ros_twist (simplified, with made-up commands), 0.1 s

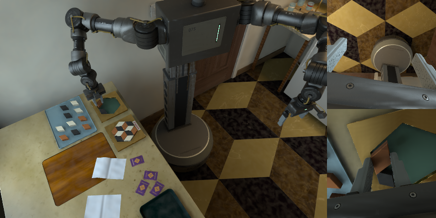R 0 -572 45, 0 1 -100, -21 98 1, 29. L 571 272 205, 0 0 -100, 0 -100 0, 110. Base. Camera 947 -482 1108, -57 19 -80, 34 94 -2

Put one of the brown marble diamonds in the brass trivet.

right_twist: {linear: {x: 0.000, y: -0.011, z: -0.028}, angular: {x: 0.00, y: 0.00, z: 0.00}}
right_gripper: {position: 0.018}
left_twist: {linear: {x: 0.000, y: 0.000, z: 0.000}, angular: {x: 0.00, y: 0.00, z: 0.00}}
left_gripper: {position: 0.110}
cmd_vel: {linear: {x: 0.000, y: 0.000}, angular: {z: 0.00}}
